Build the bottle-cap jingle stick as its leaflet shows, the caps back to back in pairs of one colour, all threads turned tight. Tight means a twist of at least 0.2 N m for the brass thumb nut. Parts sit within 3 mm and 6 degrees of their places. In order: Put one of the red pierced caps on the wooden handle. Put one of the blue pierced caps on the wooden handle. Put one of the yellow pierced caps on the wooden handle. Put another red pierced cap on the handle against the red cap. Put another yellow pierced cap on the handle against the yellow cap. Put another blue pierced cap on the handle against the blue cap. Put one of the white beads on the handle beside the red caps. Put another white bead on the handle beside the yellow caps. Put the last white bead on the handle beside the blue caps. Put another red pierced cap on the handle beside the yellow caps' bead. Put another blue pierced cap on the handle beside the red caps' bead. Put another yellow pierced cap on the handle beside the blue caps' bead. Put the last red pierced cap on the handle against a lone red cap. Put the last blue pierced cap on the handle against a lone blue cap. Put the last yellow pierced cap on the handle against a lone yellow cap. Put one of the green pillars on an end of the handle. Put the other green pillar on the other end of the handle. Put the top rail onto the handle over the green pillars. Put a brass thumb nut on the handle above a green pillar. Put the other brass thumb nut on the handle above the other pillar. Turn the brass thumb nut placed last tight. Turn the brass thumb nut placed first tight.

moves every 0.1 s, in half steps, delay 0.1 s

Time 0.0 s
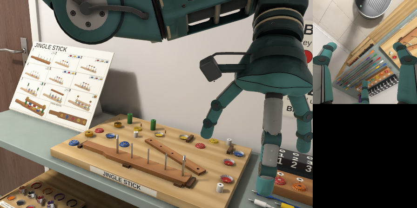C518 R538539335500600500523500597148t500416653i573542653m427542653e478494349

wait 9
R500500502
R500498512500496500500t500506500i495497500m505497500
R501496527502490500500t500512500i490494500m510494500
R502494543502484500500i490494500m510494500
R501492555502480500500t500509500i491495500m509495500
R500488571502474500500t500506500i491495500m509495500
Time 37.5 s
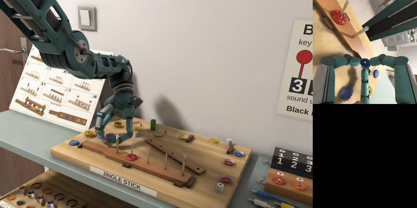C518 R466584424464566434408463513024t500479636i518510636m483510636e448518406

Ri495497497
hold
hold
hold
R500508500
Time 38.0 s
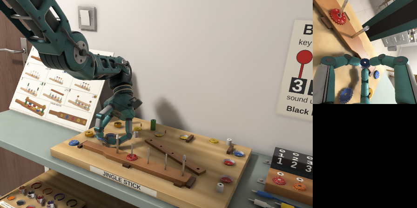C518 R466585424464566434408463513024t500479636i518510637m483510636e448518406

R500514500
R500514500
R500510502
hold
R500502500
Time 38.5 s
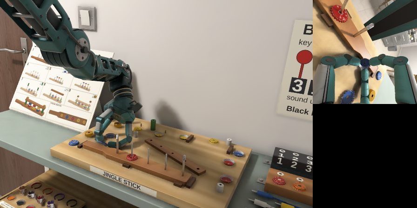C518 R465587424463566434408463514024t500479636i518510637m483510636e449517408

Ri494497496m506497496
Rm505497497
Rt500504497m506497496
Rt500505497i493496496m507496496
Rt500504498i494497497m505497497
Rt500501499i498499499m502499499
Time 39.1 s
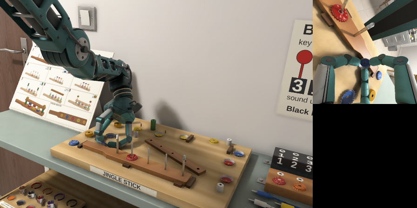C518 R465587424464566434408463513024t500479636i518510637m483510636e449517408

Rt500499500i501500500m499500500
Rt500498500i501501500m499501500
Rt500497500i502501500m498501500
Rt500496500i503502500m497502500
Rt500493501i505503500m492504501
Rt500487503i508504500m488507501
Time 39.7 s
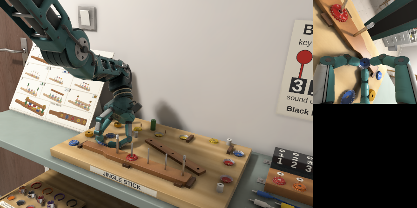C518 R465587424464566434408463513028t500477635i520512637m482510636e449517408

R500504500500498502500t500487503m487507501
Rt500487503m488507501
Rm490506501
Rt500490502
R504506499t500496501i499499499m499501500
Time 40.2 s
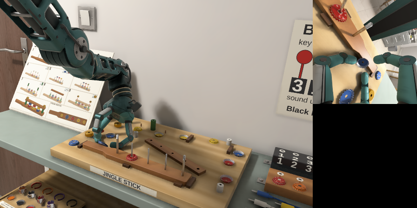C518 R465587424464566434408463513047t500469636i527516637m471517636e448517408

R504506499t500500501i496498498m505497499
R504504499t500502501i495497498m506496499
hold
R500502498t500501500i499499500
Rt500496501i504502502m497502502
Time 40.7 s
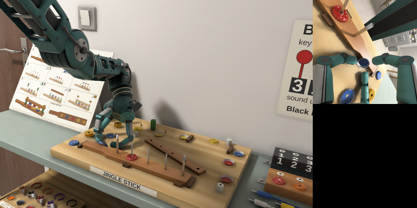C518 R466587424464566434408463513038t500472636i523513635m476514635e448517407

Rt500495501
Rt500495501i504502501
Rt500495501
R502502498502500500500
R502500498511500496500
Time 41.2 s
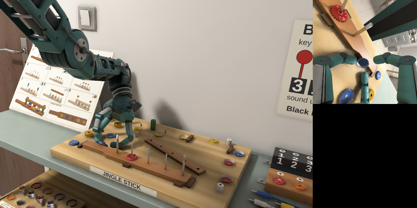C518 R465587424464566434408463513045t500470636i527516636m473515637e448518407

R500498498520500490500t500496502
R499496494525500487500
R497494493527500485500t500501500
R497496493529500486500t500502499
R497496495530500484500
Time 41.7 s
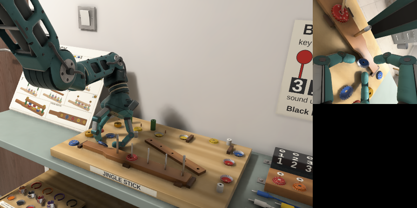C518 R465586424472582450404471506047t500467637i527516636m473516637e441530390

R499498496530502484500t500502500
R498498498530500484500t500501500
R497498495527500485500
R497498495527500485500
R499498496530500484500
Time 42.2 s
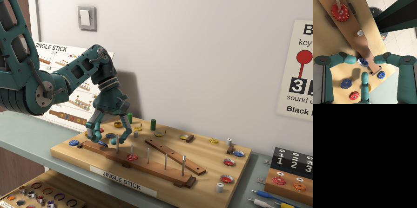C518 R465586423485595474401485500046t500469637i527516636m473516637e435537375

R499498496530500484500
R497500495530500484500
R497500495530500484500
R499500496530500484500
R499500496530500484500
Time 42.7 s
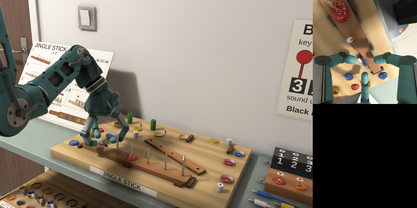C518 R465585423501600501400501498046t500469636i527516636m473516637e429540358

R499500496530500484500
R497500495530500484500
R500500502521500488500
R506500511509500496500
R509498518
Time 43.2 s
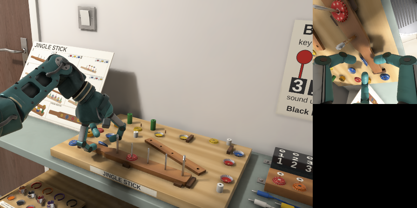C518 R465585423514596524401514500046t500469636i527516636m473516637e426540346

R511498518
R511498518500500500500
R509496516
R510496520498500502500
R513498525491500504500
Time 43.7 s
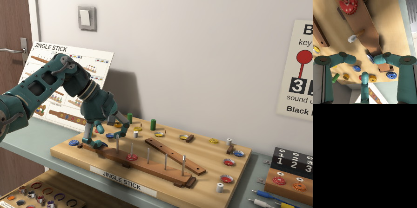C518 R468584428513596524401514500046t500469636i527516636m473516637e427540352

R520502535486500507500
R524508542482500511500
R521506537482500511500
R512502523487500505500
R504496509493500503500
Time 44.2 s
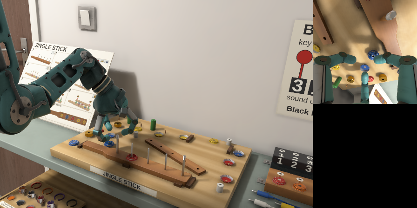C518 R473585437506599511400506498046t500469636i527516636m473516637e432539368

R500488500495500503500
R495478487493500505500
R486472477491500504500
R483478472491500506500
R483490472491500506500
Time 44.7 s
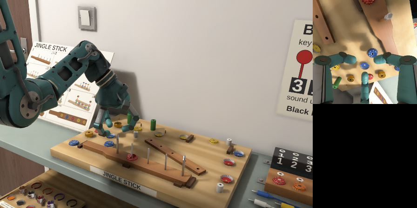C518 R471581434502600504400502498046t500469636i527516636m473516637e433538369

R490498480493500503500
R496500491496500501500
hold
hold
R488502500500494500500i499499500m501499500
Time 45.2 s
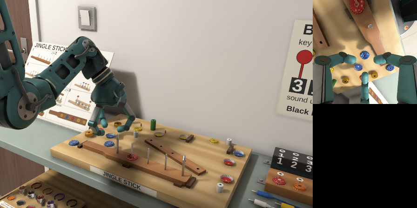C518 R469580430500600500400500498046t500469636i527516636m473516637e433538369

R474502499500488500500t500504500i496498500m504498500
R460504496500478500500
R452504496500470500500
R448504496500466500500t500502499i498499499m502499498
R448504496502466500500t500504498i496498497m505497497
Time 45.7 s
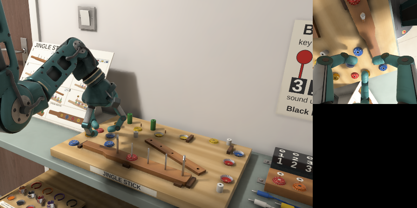C518 R460581430500600500402500480038t500472636i524514636m476514637e430540363

R450506496502466500500t500500499i499499500m502499500
R449506498500466500500t500501499i497498499m503498499
R449508498500466500500t500499502i502501502m498501502
R452510496500468502500
R468512498500478502500t500499501
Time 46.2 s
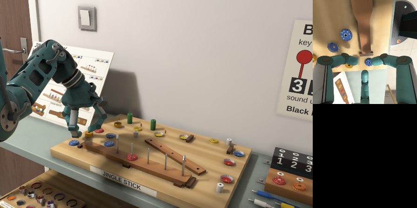C518 R447583429501600500413501451034t500474636i522512636m479512636e428540355

R484512499500488502500
R494510501500494500500
hold
hold
hold
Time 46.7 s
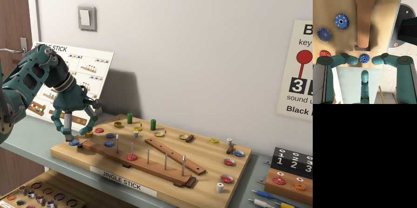C518 R443585429500600500418500443036t500473636i523513636m477513637e428540354

R500510500
R500520498
R500524498
R500524500
R500518500
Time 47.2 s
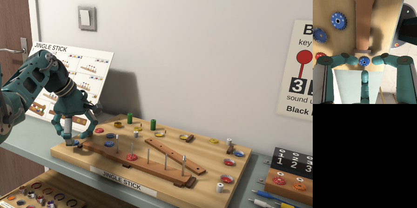C518 R443589429500600500418500443037t500473636i523513636m477513637e427540353

R500512500
hold
hold
hold
Rt500506500i496497500m505497500
hold
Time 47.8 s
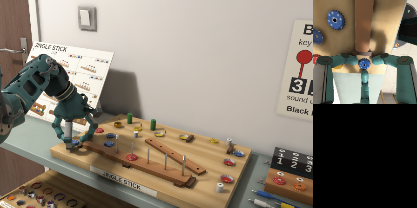C518 R443591429500600500418500443035t500474636i523513637m478513637e427540353

hold
Rt500503500i496497500m505497500
Rt500503500i496497500m505497500
Ri496497500
Rt500500499i498499498m503498498
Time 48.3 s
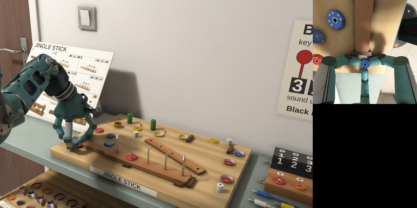C518 R443591429500600500418500443024t500480637i518511638m483510638e427540353

Rt500503497i493496495m507496495
Rt500506495i490494492m511494491
Ri490494493
Rm510494493
R500504500m509495495
R500502500500500502500
R500500500m508495495
